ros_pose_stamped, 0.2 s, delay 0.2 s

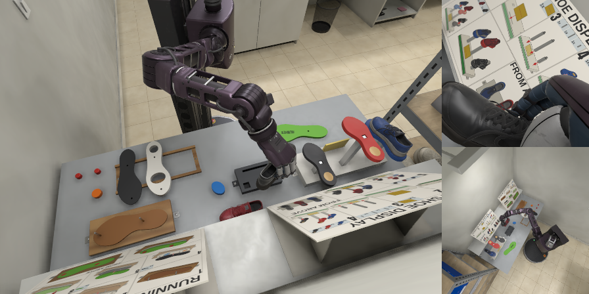R 375 -568 1103, 2 -2 -100, 90 -43 3, 28, tips 13 18 104, 18 59 105, 4 57 105, -11 56 102, -23 55 92. Base. Camera 324 -875 1640, -17 51 -84, 97 25 -4
pose: {position: {x: 0.3746, y: -0.5678, z: 1.1031}, orientation: {x: 0.845, y: 0.535, z: 0.003, w: 0.016}}
gripper: {position: 0.0276}
thumb: {thumb_x: 0.0132, thumb_y: 0.0178, thumb_z: 0.1043}
index: {index_x: 0.0180, index_y: 0.0586, index_z: 0.1051}
middle: {middle_x: 0.0035, middle_y: 0.0573, middle_z: 0.1054}
ring: {ring_x: -0.0109, ring_y: 0.0564, ring_z: 0.1018}
little: {little_x: -0.0232, little_y: 0.0545, little_z: 0.0920}
base: {forward: 0.0000, left: 0.0000, turn_left: 0.000}

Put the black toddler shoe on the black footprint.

pose: {position: {x: 0.4261, y: -0.5217, z: 1.0865}, orientation: {x: 0.761, y: 0.649, z: 0.003, w: 0.013}}
gripper: {position: 0.0127}
thumb: {thumb_x: 0.0131, thumb_y: 0.0263, thumb_z: 0.1028}
index: {index_x: 0.0179, index_y: 0.0543, index_z: 0.1042}
middle: {middle_x: 0.0039, middle_y: 0.0540, middle_z: 0.1044}
ring: {ring_x: -0.0099, ring_y: 0.0554, ring_z: 0.1018}
little: {little_x: -0.0232, little_y: 0.0543, little_z: 0.0920}
base: {forward: -0.0001, left: 0.0001, turn_left: 0.000}
